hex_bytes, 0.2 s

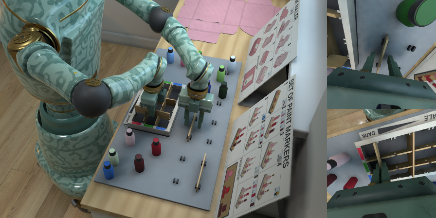R -48 922 837, -5 100 2, 29 -1 96, 3. L 95 951 808, -6 98 -20, 96 0 -28, 36. Base. Camera 983, -1 74 68, 100 1 0

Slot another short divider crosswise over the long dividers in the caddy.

7E280A8177FC7AC7BAFFF80A7FC810800800800AC2800800800
